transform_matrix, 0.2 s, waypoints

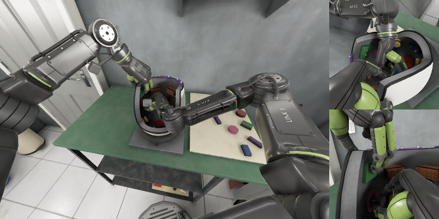R 527 -44 159, 56 53 -64, 82 -46 34, 15, tips 18 27 124, 15 67 125, 6 45 63, -10 43 56, -22 42 51. L 533 -22 248, 42 2 -91, 46 86 23, 26, tips 10 -20 124, 24 -61 125, 7 -61 125, -10 -43 56, -22 -41 51. Base. Camera 105 -20 509, 71 -18 -68, -24 -97 0
right matrix: 0.111 0.819 0.562 0.527 0.715 -0.459 0.527 -0.044 0.690 0.343 -0.637 0.159; gripper: 0.015; thumb: 0.018 0.027 0.124; index: 0.015 0.067 0.125; middle: 0.006 0.045 0.063; ring: -0.010 0.043 0.056; little: -0.022 0.042 0.051
left matrix: -0.786 0.455 0.418 0.533 0.508 0.861 0.016 -0.022 -0.353 0.225 -0.908 0.248; gripper: 0.026; thumb: 0.010 -0.020 0.124; index: 0.024 -0.061 0.125; middle: 0.007 -0.061 0.125; ring: -0.010 -0.043 0.056; little: -0.022 -0.041 0.051
base: 0.000 0.000 0.000

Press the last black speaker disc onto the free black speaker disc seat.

right matrix: 0.288 0.779 0.558 0.521 0.722 -0.559 0.408 -0.055 0.629 0.285 -0.723 0.188; gripper: 0.000; thumb: 0.017 0.040 0.120; index: 0.017 0.053 0.122; middle: 0.006 0.045 0.062; little: -0.021 0.041 0.052
left matrix: -0.777 0.471 0.417 0.532 0.522 0.853 0.010 -0.024 -0.352 0.225 -0.909 0.246; gripper: 0.012; thumb: 0.022 -0.076 0.095; index: 0.019 -0.035 0.111; middle: 0.005 -0.038 0.111; ring: -0.011 -0.042 0.056; little: -0.021 -0.041 0.052
base: 0.000 0.000 0.001
